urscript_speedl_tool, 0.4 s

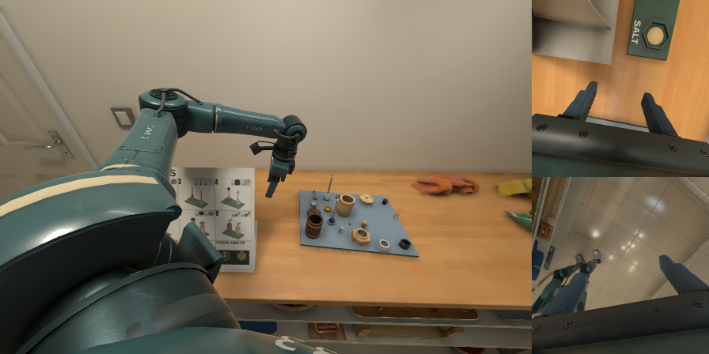R 636 184 -239, 0 100 0, 68 0 -73, 110. L 14 408 491, -27 96 3, 10 0 100, 66. Base. Head 47 37. Camera 1438, 0 60 80, 100 0 0

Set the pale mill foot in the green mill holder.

speedl(in_tool([0.000, 0.000, 0.000, 0.00, 0.00, 0.00]), a=5) # right
rq_move(0) # right
speedl(in_tool([-0.205, -0.051, -0.100, -0.12, -0.06, 0.53]), a=5) # left
rq_move(102) # left
set_base([0.000, 0.000, 0.000])
set_head([0.00, 0.00])
